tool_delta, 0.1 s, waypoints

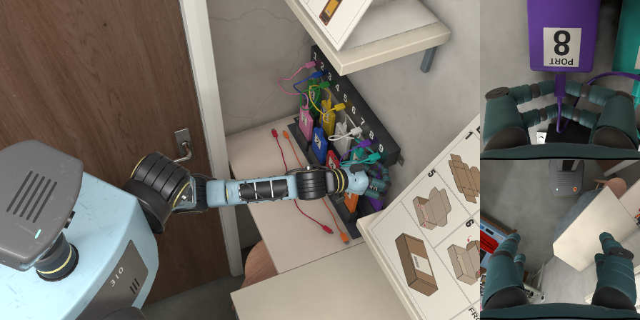R -134 675 119, 0 100 0, 49 0 87, 112, tips 19 -66 131, 19 66 131, -19 66 131, -19 -66 131. L 312 1011 698, 92 25 29, -31 2 95, 6, tips 18 11 107, 19 -11 108, -19 -5 106, -19 5 106. Base. Camera 1240, -5 80 60, 100 6 0

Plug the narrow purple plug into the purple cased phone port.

R498503500500500500500 L509501505500500500494t500489492i500517485m500514486r500486486 B500500500
